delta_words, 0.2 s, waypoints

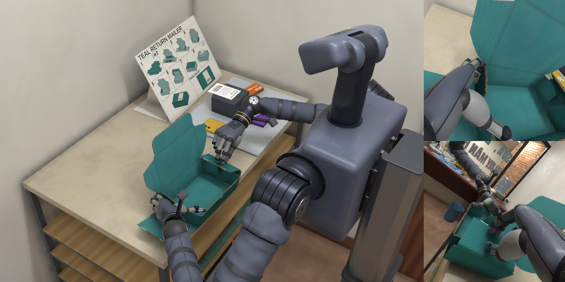R 42 1058 1187, -32 84 -44, -49 -54 -68, 16, tips 16 33 124, 24 63 125, 7 64 125, -10 41 63, -21 39 58. L -90 1109 1041, 47 50 73, 86 -7 -51, 96, tips 22 35 108, 21 -128 108, 4 -128 109, -12 -124 110, -29 -120 89. Base. Camera 1980, 0 64 77, 100 0 0

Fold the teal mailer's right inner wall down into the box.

R left 1 tipaway 0 open 9t499493501i501502501m500501501r500500503l500500502 L left 1 near 1 tipleft 1t493490506i500506504m500502502r500501501l500500500 B500500500
